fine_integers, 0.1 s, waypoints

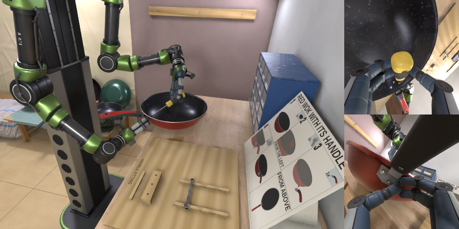R 307 7 942, 55 73 41, 47 -68 56, 0, tips 0 -8 129, 12 8 131, -12 2 128. L 395 134 1012, 12 -51 -85, 55 -68 48, 25, tips 0 21 144, 12 -21 145, -12 -21 146. Base. Camera 679 -742 1439, -29 82 -49, 94 34 2
30674,723,94185,-11277,-11416,-24510,0,0,-835,12917,1152,750,13063,-1151,172,12846,39517,13372,101246,24716,7892,-614,2515,0,2101,14415,1152,-2139,14515,-1151,-2109,14597,0,0,0

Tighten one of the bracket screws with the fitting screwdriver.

30674,770,94171,-11290,-11404,-24506,34,0,-234,12601,1151,-147,12467,-1152,70,12800,39520,13387,101221,24763,7924,-706,1069,0,-629,13178,1152,144,13596,-1152,216,13678,56,-1,0
